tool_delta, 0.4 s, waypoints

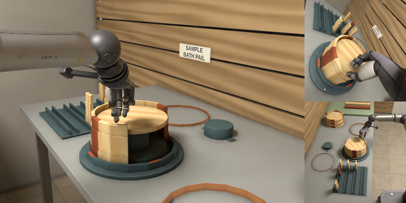R -77 245 697, -1 100 7, 29 -7 95, 19, tips 13 24 105, 20 55 106, 5 55 105, -8 34 52. Base. Camera 380, 0 29 96, 100 0 0

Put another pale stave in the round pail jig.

R577633503499497523501t500500500i500500500m500500500r500500503
